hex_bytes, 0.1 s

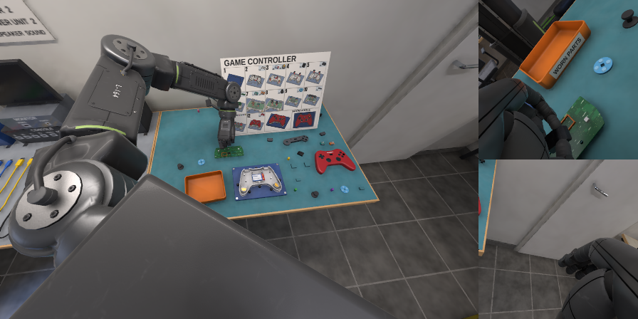R 542 279 -26, 0 100 0, 48 0 88, 81, tips 13 -10 103, 18 89 104, 3 89 105, -11 90 102, -24 88 86. L -62 530 395, 0 100 1, 12 -1 99, 6, tips 15 -25 90, 15 -50 92, 5 -37 56, -8 -34 50, -18 -34 45. Base. Head 29 59. Camera 570, 0 85 52, 100 0 0

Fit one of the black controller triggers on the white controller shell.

8008008008008008000008008008008008008008008008008008008008008008007707B57F38147FF9AAFFF800800800800800800800800800800800800800800800800800800800800
